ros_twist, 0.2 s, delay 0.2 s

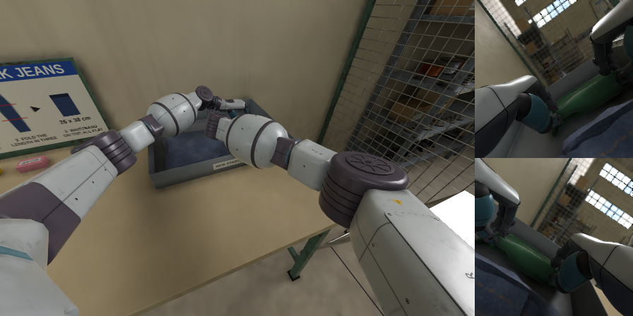R 854 264 844, 38 -24 -89, 73 -51 45, 1, tips 24 50 151, 31 73 155, 5 71 154. L 971 400 842, 33 -29 -90, -68 60 -43, 0, tips 28 -50 153, 30 -71 156, 6 -63 152. Base. Head 29 41. Camera 231 40 1321, 66 36 -66, 48 -88 0

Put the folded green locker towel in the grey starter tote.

right_twist: {linear: {x: -0.001, y: 0.000, z: 0.002}, angular: {x: -0.02, y: -0.01, z: 0.00}}
right_gripper: {position: 0.000}
right_thumb: {thumb_x: 0.000, thumb_y: 0.000, thumb_z: 0.000}
right_index: {index_x: 0.000, index_y: 0.000, index_z: 0.000}
right_middle: {middle_x: 0.000, middle_y: 0.000, middle_z: 0.000}
left_twist: {linear: {x: 0.000, y: 0.000, z: 0.000}, angular: {x: -0.01, y: -0.01, z: 0.00}}
left_gripper: {position: 0.000}
left_thumb: {thumb_x: 0.000, thumb_y: 0.000, thumb_z: 0.000}
left_index: {index_x: 0.000, index_y: 0.000, index_z: 0.000}
left_middle: {middle_x: 0.000, middle_y: 0.000, middle_z: 0.000}
cmd_vel: {linear: {x: 0.000, y: 0.000}, angular: {z: 0.00}}
head: {pan: 0.00, tilt: 0.00}
